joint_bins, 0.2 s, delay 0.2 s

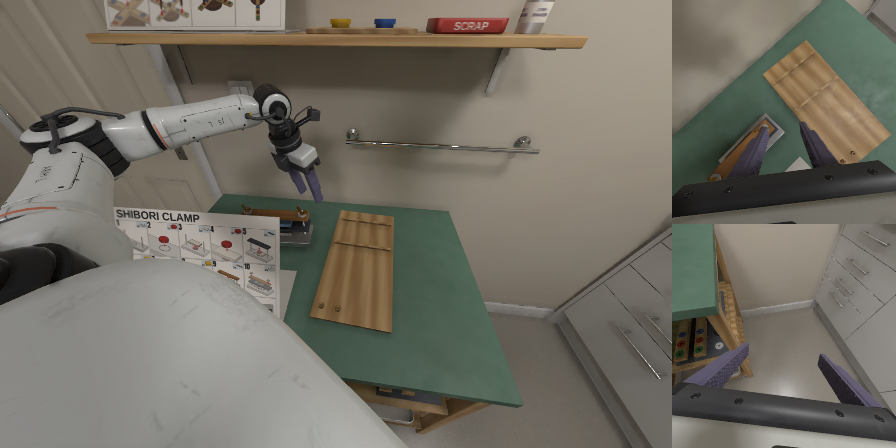R joints -30 18 20 121 -140 52 -22, 395 -357 789, 70 12 -71, 17 -99 0, 128. L joints 100 81 -96 99 -93 78 18, 484 473 1011, 30 0 -95, 0 -100 0, 58. Torso joints 403. Base. Head 42 42. Camera 132 56 1378, 55 50 -67, 67 -74 0

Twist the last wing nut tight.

128 128 128 128 128 128 128 255 128 127 129 129 128 130 130 115 128 128 128 128 128 128
